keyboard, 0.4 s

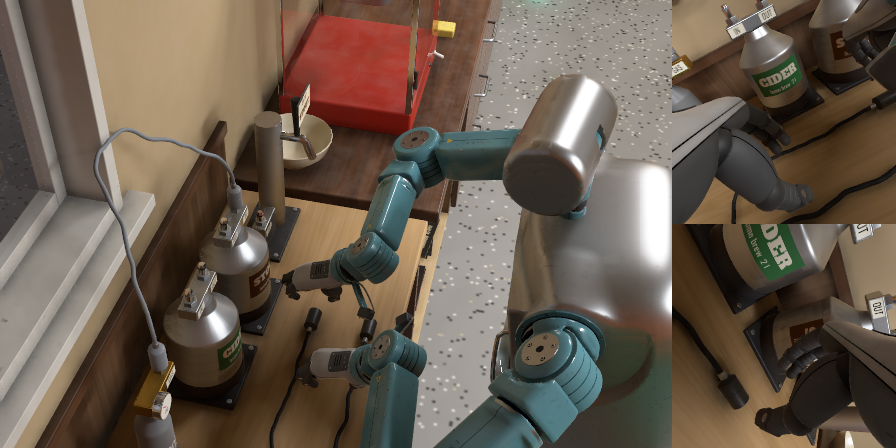R -32 1305 1206, 1 91 40, -99 -5 14, 51, tips 15 14 124, 21 80 125, 4 80 126. L 6 1292 996, 2 95 31, 98 3 -18, 52, tips 15 -13 124, 21 -81 125, 4 -80 126. Base. Camera 2148, 0 68 73, 100 -1 0

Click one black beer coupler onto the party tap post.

R> a5 f21 k3 e5 l2 L> d13 f11 w4 k4 e3 l1
